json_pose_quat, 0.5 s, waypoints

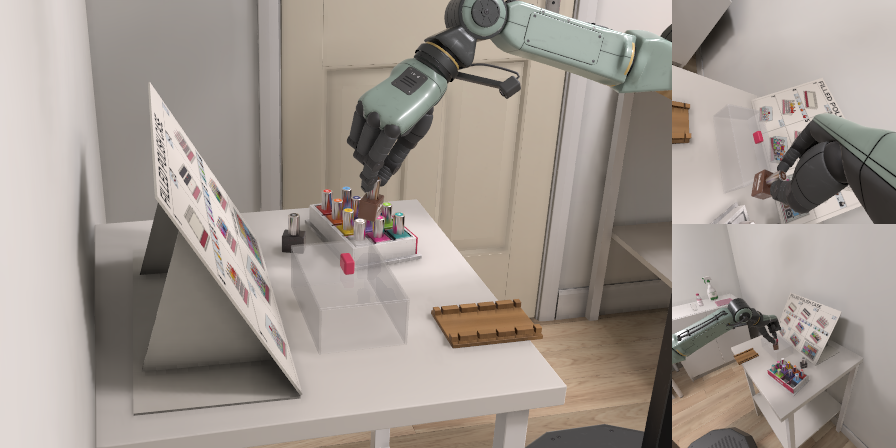R 533 19 159, 28 -18 -94, 77 62 11, 4, tips 19 39 148, 21 71 150, 8 54 76, -14 51 67. Base. Camera 865 1152 632, -22 -88 -42, -97 23 2
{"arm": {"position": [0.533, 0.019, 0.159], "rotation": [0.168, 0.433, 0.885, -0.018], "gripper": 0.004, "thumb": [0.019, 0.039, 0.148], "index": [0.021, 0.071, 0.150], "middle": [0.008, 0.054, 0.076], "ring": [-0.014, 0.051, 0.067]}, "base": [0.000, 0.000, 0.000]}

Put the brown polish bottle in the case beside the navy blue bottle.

{"arm": {"position": [0.486, -0.102, 0.154], "rotation": [0.205, 0.165, 0.965, 0.010], "gripper": 0.000, "thumb": [0.020, 0.048, 0.146], "index": [0.023, 0.063, 0.147], "middle": [0.008, 0.053, 0.076]}}
